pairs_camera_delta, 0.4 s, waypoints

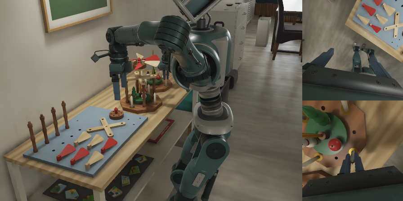R 103 -161 2150, -1 84 55, 96 -15 24, 13. L -115 -39 1160, 3 90 43, 12 -43 90, 110. Base. Camera 1613, -3 -91 -42

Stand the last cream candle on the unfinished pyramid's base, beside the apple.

R: position x=+1 y=+11 z=+5 rotation rx=-0.1 ry=-0.1 rz=+0.0 grip=-13 | L: position x=+0 y=+0 z=+0 | base forward=+0 left=+0 turn_left=+0.0
